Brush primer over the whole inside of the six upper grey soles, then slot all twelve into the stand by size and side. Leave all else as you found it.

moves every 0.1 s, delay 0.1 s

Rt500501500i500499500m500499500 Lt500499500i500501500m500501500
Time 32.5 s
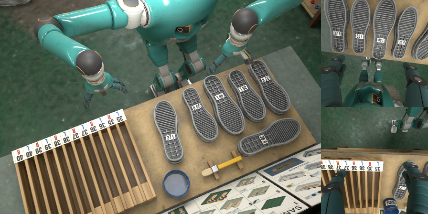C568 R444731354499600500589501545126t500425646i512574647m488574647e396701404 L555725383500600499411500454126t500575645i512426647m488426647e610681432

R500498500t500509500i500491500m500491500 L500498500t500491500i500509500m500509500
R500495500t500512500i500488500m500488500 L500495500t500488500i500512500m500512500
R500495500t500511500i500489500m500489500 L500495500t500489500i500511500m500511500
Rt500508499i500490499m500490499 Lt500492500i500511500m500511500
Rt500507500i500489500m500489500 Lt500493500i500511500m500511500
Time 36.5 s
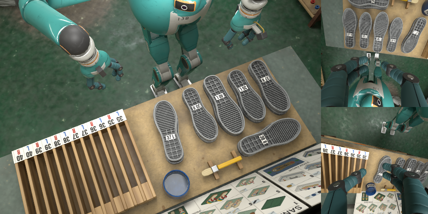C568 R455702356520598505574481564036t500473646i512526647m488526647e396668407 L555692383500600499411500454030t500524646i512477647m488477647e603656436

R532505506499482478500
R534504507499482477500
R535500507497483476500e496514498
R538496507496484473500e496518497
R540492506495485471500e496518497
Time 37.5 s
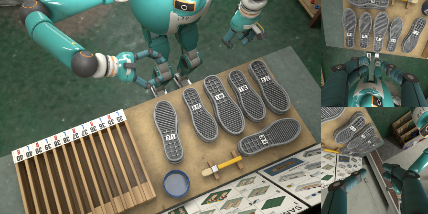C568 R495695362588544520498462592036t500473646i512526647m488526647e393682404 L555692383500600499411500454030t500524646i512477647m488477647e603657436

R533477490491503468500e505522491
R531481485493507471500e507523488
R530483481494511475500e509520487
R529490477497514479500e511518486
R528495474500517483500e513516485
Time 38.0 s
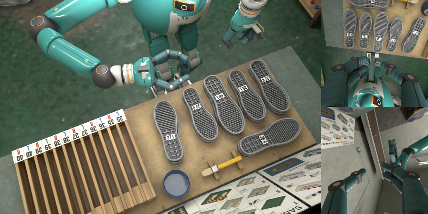C568 R514683353600491505494479598036t500473646i512526647m488526647e398695397 L555692383501600499411500454030t500524646i512477647m488477647e603657436

R526499472503518489500e514512485
R523503472506517495500e515508485
R520505473509515499500e514503486
R516508476511513502500e512500488
R513509479513511504500e510497490
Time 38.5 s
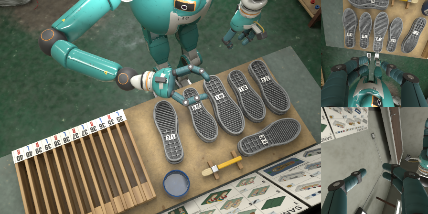C568 R526683339596483477517469594036t500473646i512526647m488526647e404699390 L555692383501600499411500454030t500524646i512477647m488477647e603656436

R512510483514509505500
R511510488514506507500e509493492
R509513492515504508500e508490493
R508516495517503510500e506488494
R506518500517502511500e507489494
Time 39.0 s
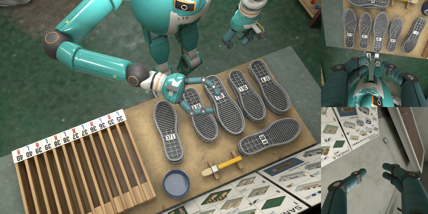C568 R531690332593503462534450580036t500473646i512526647m488526647e409696385 L555692383501600499411500454030t500524646i512477647m488477647e603656436

R503517505517500512500e505489496
R500517510518498513500
R497517514518497513500
R494518517518496513500
R491516520518496513500e500487501
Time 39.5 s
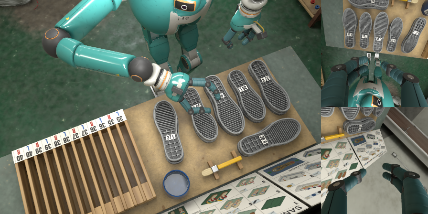C568 R531702337588538472547435560036t500473646i512526647m488526647e412689383 L555692383501600499411500454030t500524646i512477647m488477647e603656436

R488513524518495513500e499485502
R486510527518494513500e497488503
R484508528518493512500e498489503
R483503529517493511500e497489504
R482500529515493510500e497490504
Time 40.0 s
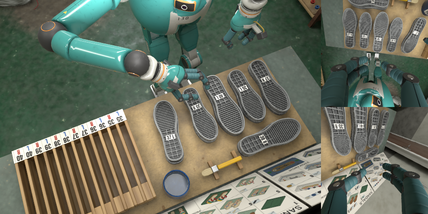C568 R523707352578563497557430543036t500473646i512526647m488526647e410682385 L555692383501600499411500454030t500524646i512477647m488477647e603656436

R482499528514493509500e497491504
R484496526513493507500e497492504
R485495524511493506500e498495503
R486495521510493505500e498494503
R487494518509494504500e498494503
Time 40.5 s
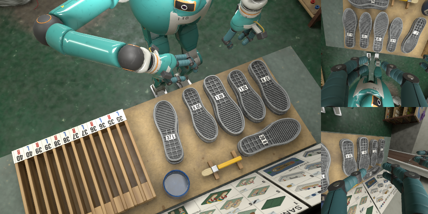C568 R514705366568570521562429535036t500473646i512526647m488526647e409678387 L555692383501600499411500454030t500524646i512477647m488477647e603656436

R490495515507496504500
R492495512505497503500
R494496508504497502500
R497498504
R499499502
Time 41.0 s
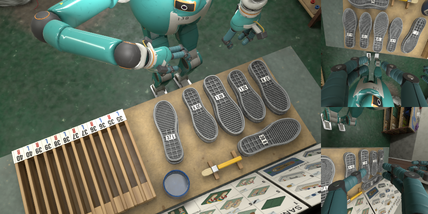C568 R509703372563571532563429532036t500473646i512526647m488526647e408677388 L555692383501600499411500454030t500524646i512477647m488477647e603656436

hold
hold
hold
B501498500
B502495499
B504491498
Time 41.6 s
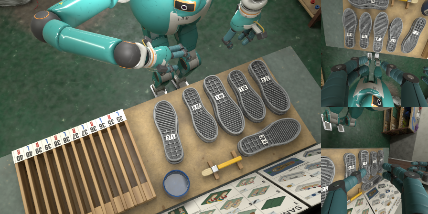C568 R509703372563571532563429532036t500473646i512526647m488526647e407676388 L555692383500600499411500454030t500524646i512477647m488477647e603656435

B505486498
B507482498
B508478497
B510474496
B511471496
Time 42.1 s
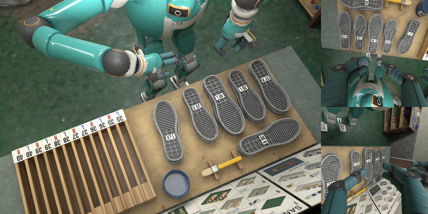C568 R501703365563571531564429531036t500473646i512526647m488526647e401676383 L548692375500600499411500455030t500524646i512477647m488477647e597656428

B512469495
B513467495
B514465495
B514463495
B514462494
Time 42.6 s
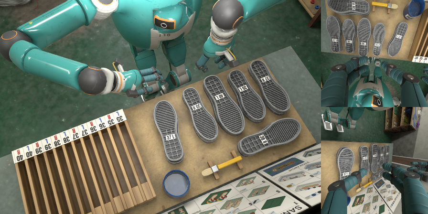C568 R485703349564571530564429530036t500473646i512526647m488526647e384676368 L531692358500600499410500457030t500524646i512477647m488477647e580656410

B514462494
R500500500 B515462494
B515463495
B514464495
B513465495
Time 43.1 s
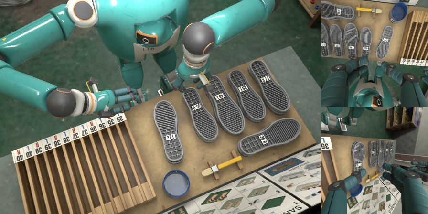C568 R467703333565571528565429529036t500473646i512526647m488526647e367676354 L514692342500600499409500459030t500524646i512477647m488477647e564656392

B512467495
B511469495
B511472496
B510476497
B508480497
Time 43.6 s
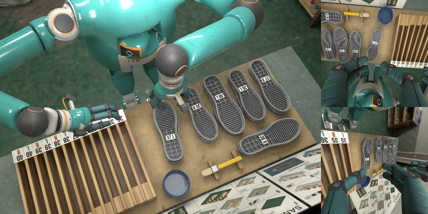C568 R453703321565571527565429527036t500473646i512526647m488526647e353676344 L499692329501600499408500460030t500524646i512477647m488477647e551656378

B506484497
B505488498
B503492499
B501496499
hold
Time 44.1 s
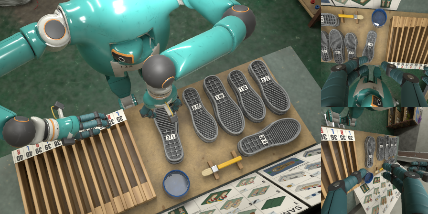C568 R448703317565571527565429527036t500473646i512526647m488526647e348676340 L494692324501600499408500461030t500524646i512477647m488477647e546656373

hold
hold
hold
hold
hold
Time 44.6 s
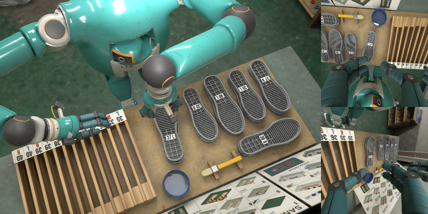C568 R448703317565571527565429527036t500473646i512526647m488526647e348676341 L494692324500600499408500461030t500524646i512477647m488477647e546656373

hold
L506506498500496500500e504498503
L513514495500490500500e509497506
L524525491500482500500e516505506
L534536487500475500500e522515505
L540543484500470500500
